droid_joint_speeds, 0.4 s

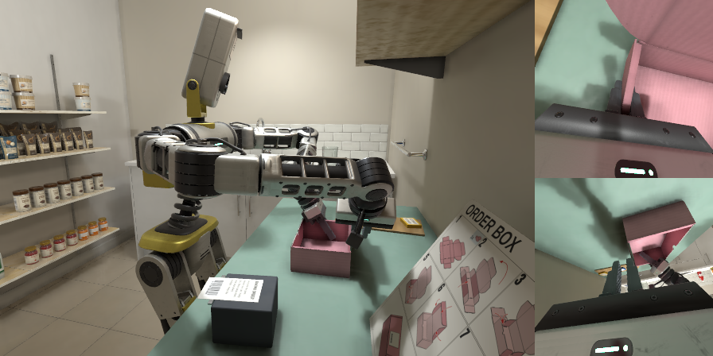R joints 89 43 -93 67 -47 74 -76, 538 -166 146, -7 68 -73, -100 -7 3, 11. L joints 90 31 -117 118 -139 73 -74, 451 106 22, 56 4 -83, 7 -100 0, 9. Torso joints 448. Base. Camera 539 -848 405, -30 93 -20, 95 31 0

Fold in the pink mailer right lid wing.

[-0.12, 0.25, 0.07, 0.46, 0.08, -0.23, 0.07, 0.74, 0.00, 0.00, 0.00, 0.00, 0.00, 0.00, 0.00, 0.96, 0.000, 0.000, 0.000, 0.000]
